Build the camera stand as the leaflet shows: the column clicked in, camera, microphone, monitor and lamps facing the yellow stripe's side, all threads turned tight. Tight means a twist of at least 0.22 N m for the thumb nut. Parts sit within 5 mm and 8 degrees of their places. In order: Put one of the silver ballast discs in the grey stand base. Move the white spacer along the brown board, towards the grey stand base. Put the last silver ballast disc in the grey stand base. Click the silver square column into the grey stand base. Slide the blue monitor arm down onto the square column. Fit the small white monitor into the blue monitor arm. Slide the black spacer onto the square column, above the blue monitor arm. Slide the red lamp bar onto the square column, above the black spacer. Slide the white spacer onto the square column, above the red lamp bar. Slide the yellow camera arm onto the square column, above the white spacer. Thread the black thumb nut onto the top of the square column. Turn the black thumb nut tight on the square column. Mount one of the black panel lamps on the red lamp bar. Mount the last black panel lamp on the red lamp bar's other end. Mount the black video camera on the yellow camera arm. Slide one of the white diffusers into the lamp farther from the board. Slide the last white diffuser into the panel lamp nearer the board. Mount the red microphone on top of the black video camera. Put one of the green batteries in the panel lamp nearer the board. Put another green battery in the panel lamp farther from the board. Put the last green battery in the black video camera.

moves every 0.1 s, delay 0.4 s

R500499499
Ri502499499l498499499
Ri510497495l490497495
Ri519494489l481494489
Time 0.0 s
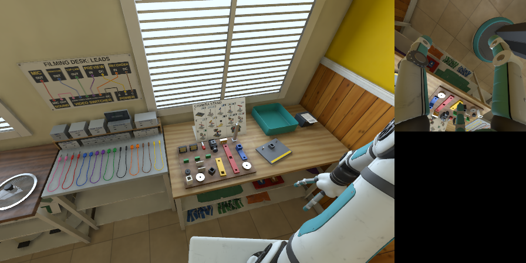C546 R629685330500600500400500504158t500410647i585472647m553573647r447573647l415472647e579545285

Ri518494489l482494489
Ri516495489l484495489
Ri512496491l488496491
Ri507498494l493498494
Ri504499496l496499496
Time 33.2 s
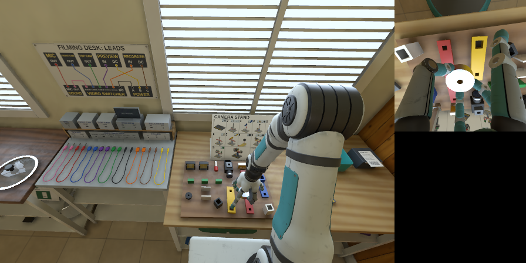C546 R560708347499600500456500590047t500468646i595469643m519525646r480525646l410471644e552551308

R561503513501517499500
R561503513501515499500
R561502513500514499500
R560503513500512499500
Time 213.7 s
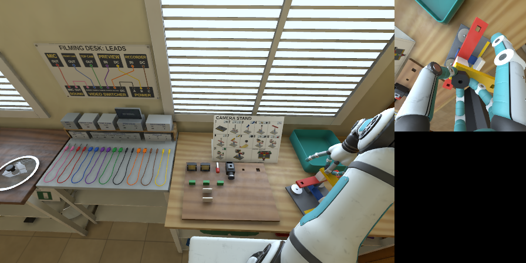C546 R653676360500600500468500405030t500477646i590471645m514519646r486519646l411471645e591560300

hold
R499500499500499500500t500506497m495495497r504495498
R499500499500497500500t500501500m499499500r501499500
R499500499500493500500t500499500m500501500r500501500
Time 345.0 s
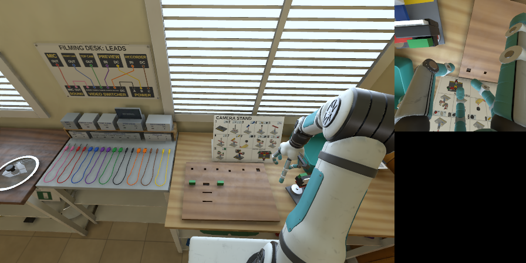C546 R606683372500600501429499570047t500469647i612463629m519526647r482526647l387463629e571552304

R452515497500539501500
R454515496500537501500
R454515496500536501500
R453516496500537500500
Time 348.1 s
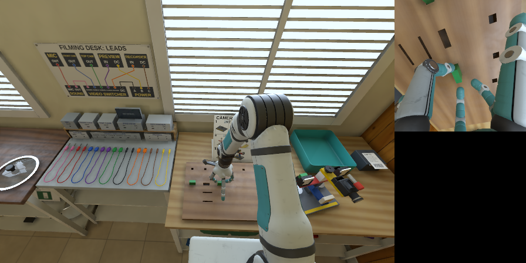C546 R531721371500600500596500529047t500469647i612463629m519526647r482526647l387463629e537567325

Rt500502500m498498500r501498500
Rt500506500m496495500r503495500
Rt500509500m495493500r505493500
Rt500511500m494491500r506491500
Rt500503499m498497499r502498499
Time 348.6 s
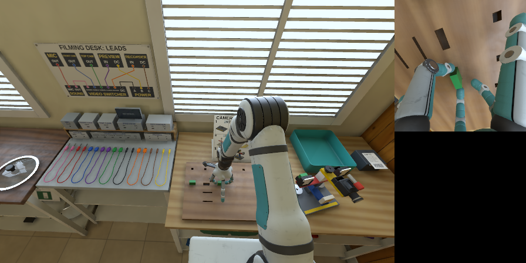C546 R532724371500600500596500529047t500469647i612463629m519526647r482526647l387463629e537570327

Rt500505496i499501501m497496497r503495496l503501503
Rt500510493i495502504m496495495r506491493l506502505
Rt500512494i493503506m495494496r506489494l506502505
R501497499i494502505m496495497l506502505
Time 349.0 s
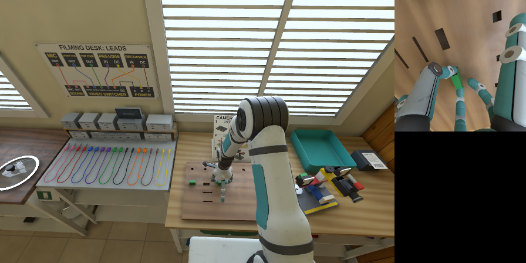C546 R531724371500600500596500529032t500476648i612463629m513518647r485521648l387463629e537570327

R501489499i494502505r506488495l506502505
R502481499t500509496i494502505r506487494l506502505
R505474500t500509496i494502504r506486494l506502504
R511470501i494502504l506502504
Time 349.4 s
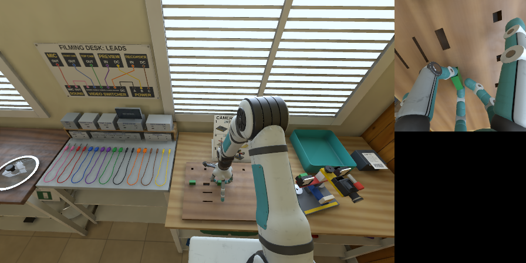C546 R531724371500600500596500529027t500478645i607465634m509513643r486522646l393465634e537570327

R526468502
R541468504t500510495i495502503m500499500l506502503
R552471505500499500500
R557475506
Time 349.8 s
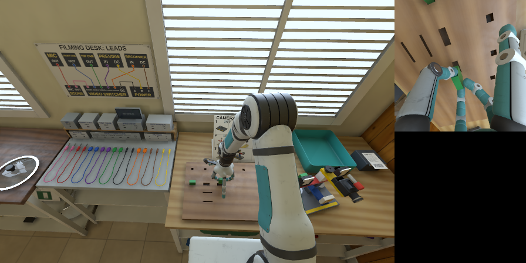C546 R533716371500600500596500529025t500478645i600468640m508511642r486522647l400467639e538564323

R558478506i496501502r506485493l505501502
R559478506
R559479506
R559479507500499499500i497501501l502501501
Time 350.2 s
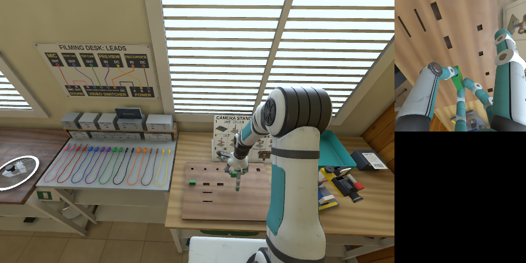C546 R551703373500600501596500530024t500478646i595469643m508510642r486522647l406470643e547556316

R558478506
R558478506500498499500
R558478506500497499500
R558479506500496500500
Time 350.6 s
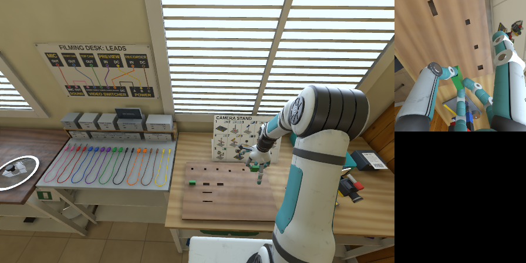C546 R577694376499600500595500530024t500478646i592470644m508510642r486522647l410470644e559554311

R559479506500496500500
R559479506500495499500
R558478505501495499500
R558478504501496499500
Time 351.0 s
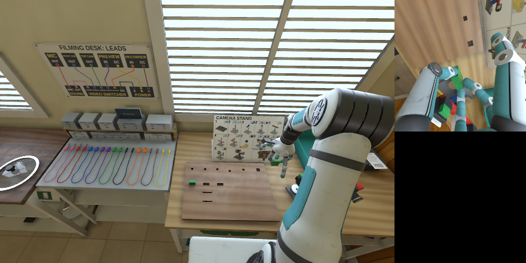C546 R603684379500600501594500534024t500478646i590471645m508510642r486522647l411471645e569555309

R558478502500496499500
R558479499500495500500
R557479494500495500500t500509496i499500500r505484493
R556479489500496499500
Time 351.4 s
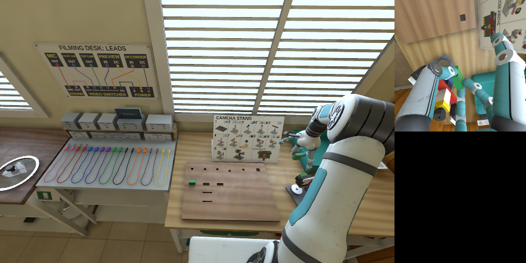C546 R628675382500600501592500540024t500478646i590471645m508510642r486522647l411471645e579559308

R553482485501496499500
R548488482501496499500
R538502484500497499500
R528516487500498499500
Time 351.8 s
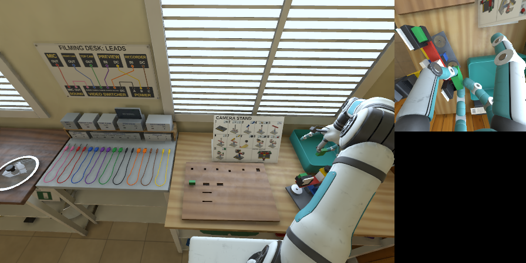C546 R654666381499600501588500547024t500478646i589471645m508510642r486521647l411471645e590567308

R518530491500498500500
R510537495
R504533497
R500522498
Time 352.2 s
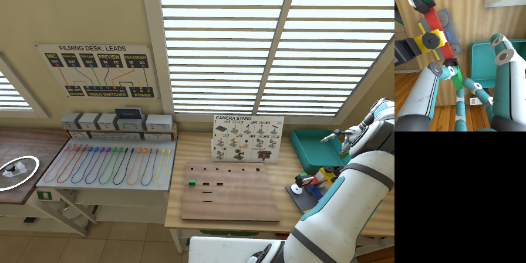C546 R672663375500600502586500551025t500477646i589471645m508510642r485521647l411471645e600574307

R498510499
hold
hold
hold
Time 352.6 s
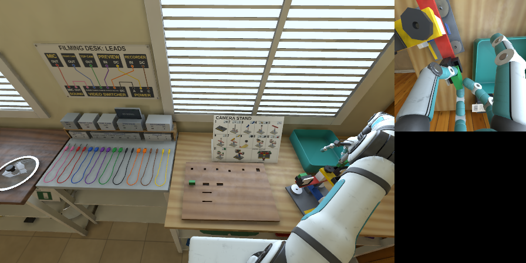C546 R678679372499600501585500553025t500477646i589471645m508510642r485521647l411471645e605583308

hold
hold
R497498499
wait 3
R499499498
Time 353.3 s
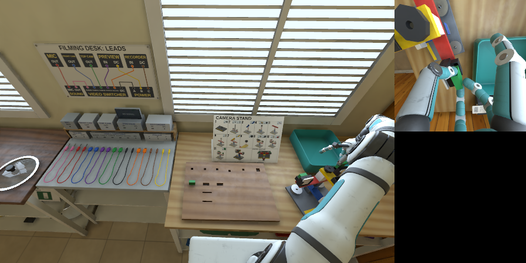C546 R678681372499600501585500553025t500477646i589471645m508510642r485521647l411471645e605584308

R498500497501499499500
R498500497
R498500497
R499501498
R499503499
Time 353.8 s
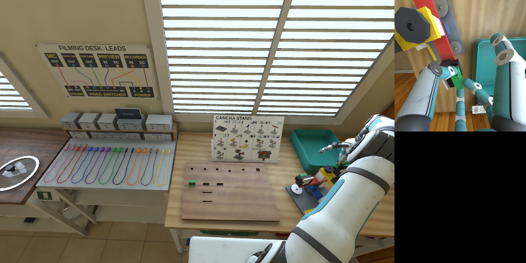C546 R677681372499600501585500553025t500477646i589471645m508510642r485521647l411471645e605583308

R499504500r507485493
R499504500
R499504499
R499504499
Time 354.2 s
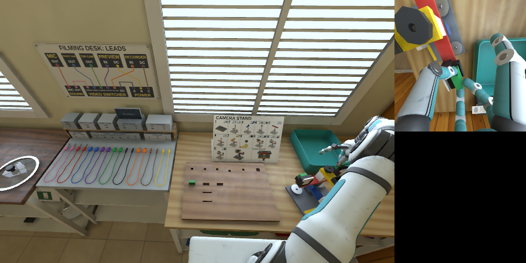C546 R677681372500600502585499553025t500477646i589471645m508510642r485521647l411471645e605582307

R499504499
R499504499
R499504499
R499504499
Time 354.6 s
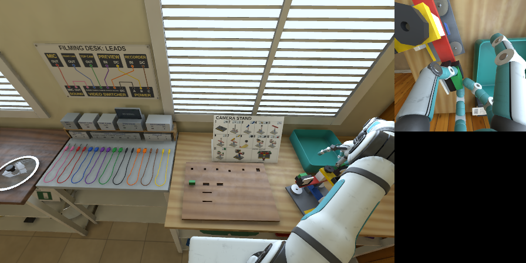C546 R677684372500600502585499553025t500477646i589471645m508510642r486521647l411471645e605584308

R499504499
R499503499
hold
hold
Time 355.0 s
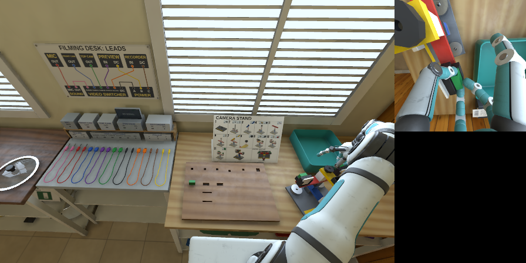C546 R677686372500600502585499553025t500477646i589471645m508510642r486521647l411471645e606585308

Rt500508496r506487493
R498500499t500503499r503495498
Rt500499500r500500501
Rm501501500r499501500
R499499498
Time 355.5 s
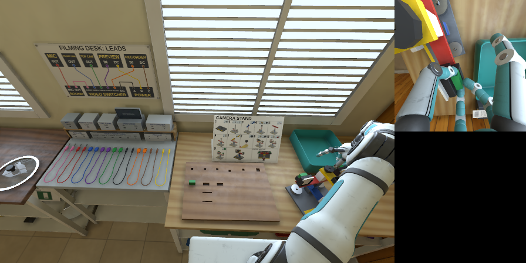C546 R677688372500600502585498553024t500477646i589471645m508510642r486521647l411471645e606586309

R499498498t500499499m501502500r499500499
R499492499t500498500i503499499m503504501r498501500l497499499
R499485499t500494500i508497496m505508502r497503500l492497496
R499481499t500494500i513496493m507509503l487496492
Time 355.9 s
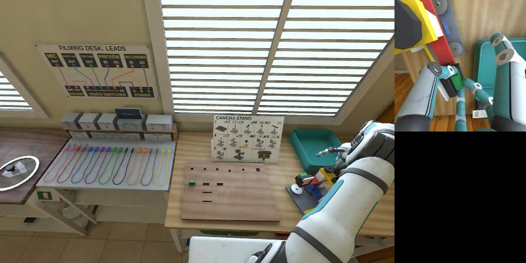C546 R677688372500600502585498553026t500476646i589471645m508510642r486522648l411471645e606585309

R499482499t500497500i513496492m506508503r499501499l487496492
R499488499i513496491m504506503l487496491
Ri511497492m503504502r500499500l490497493
Ri508497494l492497493
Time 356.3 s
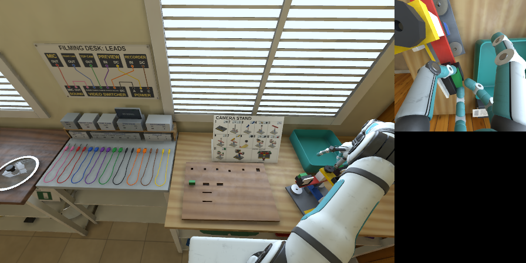C546 R677685372500600502585499553033t500473646i591470644m511514642r484523647l408470644e605584308

Ri506498495
R499497499t500498500m501502500r499501500l497499497
R497489500
R494479501
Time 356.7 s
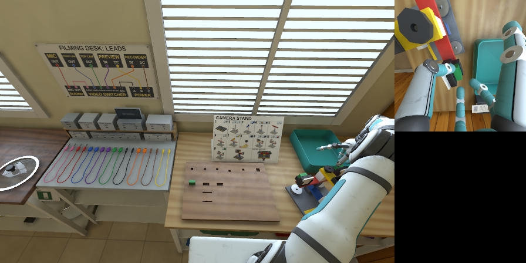C546 R677680372500600502585499553042t500470646i607465634m517522646r483524646l393465634e605582307

R483476504500501500500i502499498
R471478508500503501500
R458486513499504502500
R447496516499505502500i501500499
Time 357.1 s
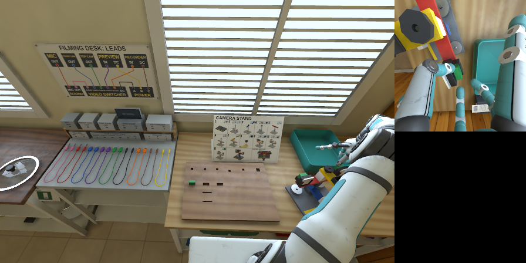C546 R676679372500600502585499553045t500469646i611464631m518524646r482525647l388463629e604581307

R441503516499505502500
R439505513499504502500
R439506508498504501500
R438507504498504501500
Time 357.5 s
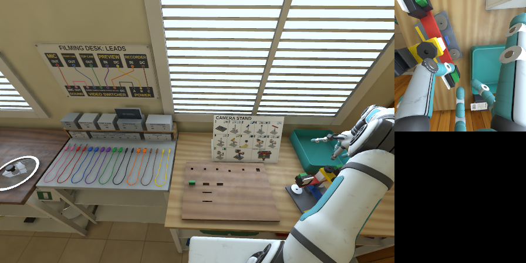C546 R665670376499600502587500550047t500468646i613463629m518525646r482525647l388463629e597572307

R438507501498503502500
R438507499498503502500
R439507497498504501500
R439507495498504501500
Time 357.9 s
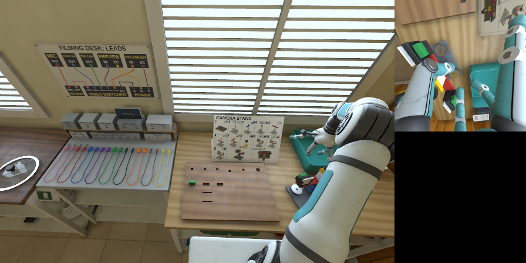C546 R642672381497600500589502545047t500468646i611464631m518525646r482525647l388463629e586564309

R438507494498503502500
R438507494498503502500
R439507494498503501500
R440507494498503501500
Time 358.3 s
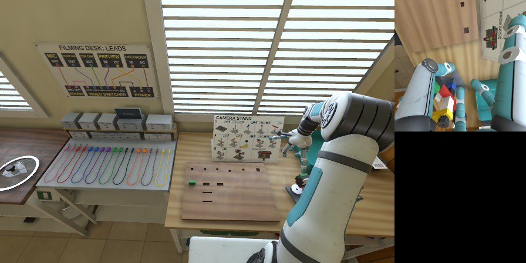C546 R612676382496600497592505539047t500468646i611464631m518525646r482525647l388463629e574557309

R439507493497503501500
R439507494497503501500
R439507494
R440507494498500500500
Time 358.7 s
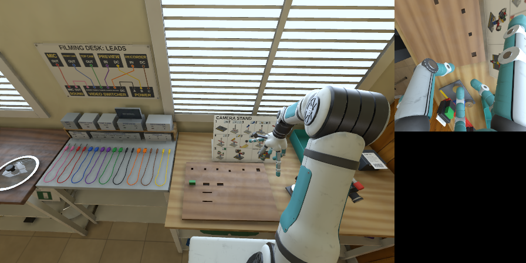C546 R585680380495600494594507534047t500468646i611464631m518525646r482525647l388463629e563553308

R439508494497500499500
R439508494497500499500
R440508494498500499500
R441510494498501499500
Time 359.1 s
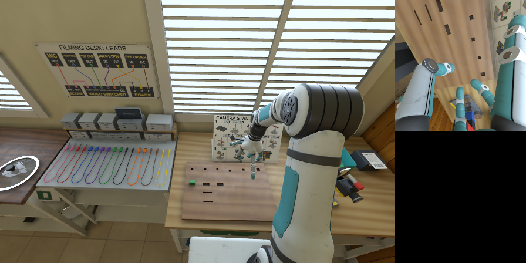C546 R561683378494599491595508530047t500468646i611464631m518525646r482525647l388463629e552551309

R441514494498501499500
R442517495498500500500
R444522495498500500500
R449528495498500499500
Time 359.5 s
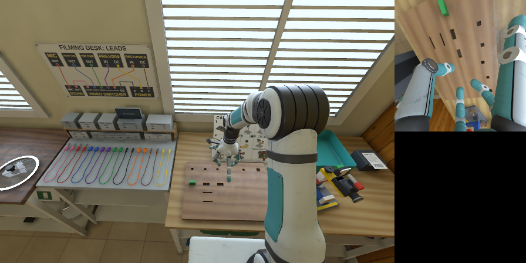C546 R531687375497599486595507530047t500468646i611464631m518525646r482525647l388463629e540553311

R460534495
R473537496499500501500
R487531498
R496522499
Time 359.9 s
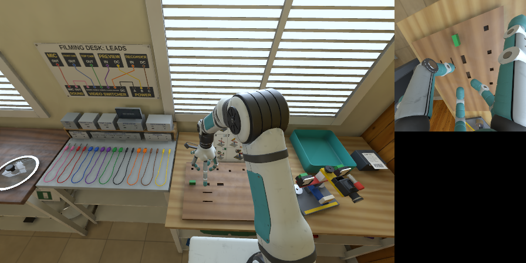C546 R505695373499599483596506528047t500468646i611464631m518525646r482525647l388463629e527560316

R500511499
hold
hold
hold
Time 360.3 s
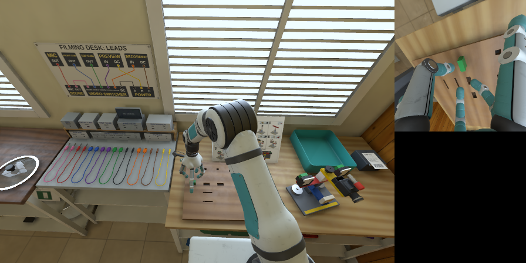C546 R492710371500598480596506528047t500468646i611464631m518525646r482525647l388463629e518571322

hold
hold
R502499500
R503499500
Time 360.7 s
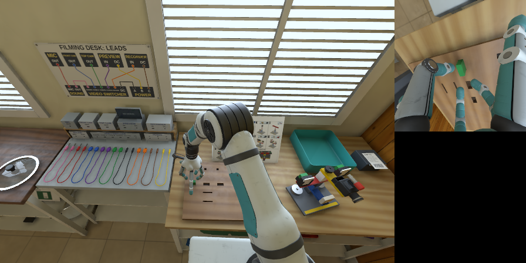C546 R491713371499598481596506528047t500468646i611464631m518525646r482525647l388463629e517573324

R502499499
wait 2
R501506499
R501513499
R501519499
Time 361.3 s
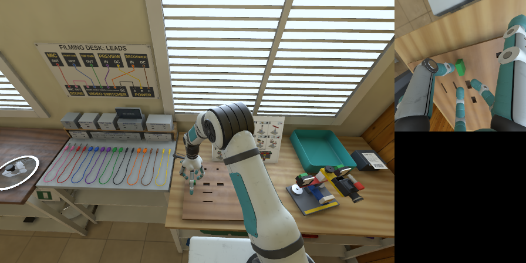C546 R492714372499598481596506528047t500468646i611464631m518525646r482525647l388463629e517573324

R501520499
R501517499
R501511499
R501505499
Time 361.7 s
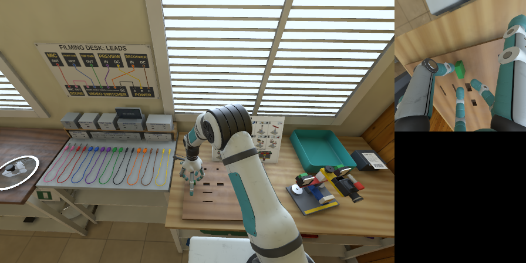C546 R492718372499598481596506528047t500468646i611464631m518525646r482525647l388463629e517575325

hold
hold
Rt500501500m500499500r501499500
Rt500504500m498497500r503496500
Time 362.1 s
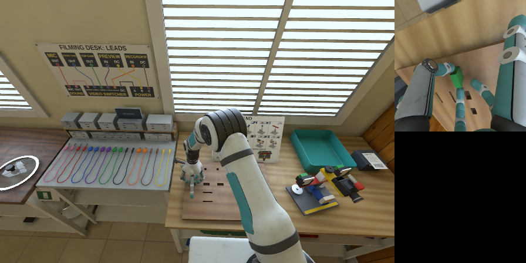C546 R492724371499598481596506528047t500468646i611464631m518525646r482525647l388463629e516580328

Rt500508500m496494500r505493500
Rt500510501m494492501r507491500
Rt500506500m497496500r501498499
R501499499500500499500t500503498i501500499m499498499r502497498l501500501
Rt500507495i498501502m497497496r504493495l505502504
R501500499500500500500t500511493i495502504m495494495r507489494l506502505
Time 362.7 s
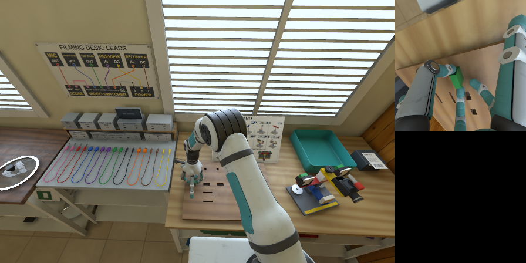C546 R492725372499598481596506528037t500473646i611464631m516522646r485521647l388463629e516581328

Ri493502506m496495496l506502505
Ri493502505m497496498r507488494l506502505
Rt500509496i494502505r506487494l506502505
Ri494502504l506502504
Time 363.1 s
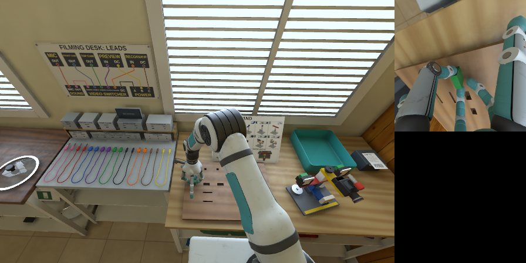C546 R492725372500598481596505528030t500476646i610465632m512517644r486521646l390464631e516581328

Ri494502504l506502504
Ri503499498l498499498
Ri503499498
hold
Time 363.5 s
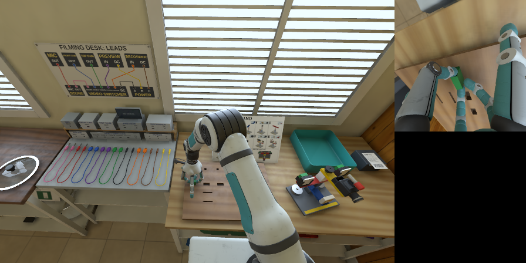C546 R492725372500598481596506528026t500477645i603467638m509512642r487521646l396466636e516581328

Ri503499498l496499496
Rl496499496
Rl495499496
Ri503499498l493498495
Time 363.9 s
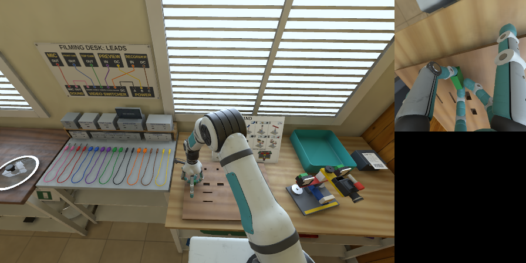C546 R492725372500598481596506528026t500477645i602467638m508512642r487521646l397466637e516581328

hold
hold
hold
R501489499
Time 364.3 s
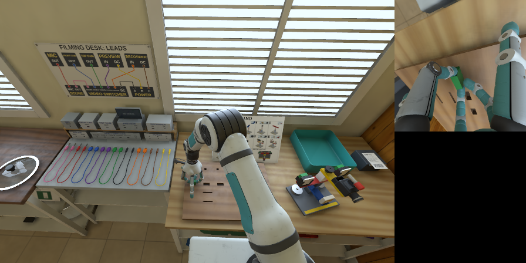C546 R492725372500598481596506528026t500477645i605466637m508512642r487521646l392465633e516581328

R501479499
R506475499
R514475499
R530475500500499500500
R545477500500498500500
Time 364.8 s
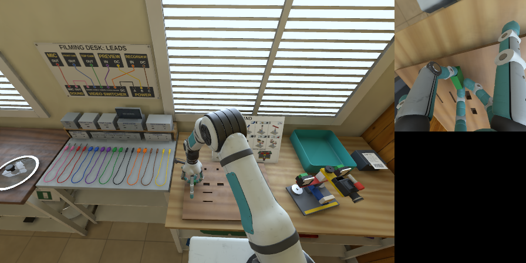C546 R492723371500598481596506528026t500477645i605466636m508512642r487521646l388464629e516580327

R555478500500498500500
R560478499500498500500
R561478499500497500500
R561479500500497499500
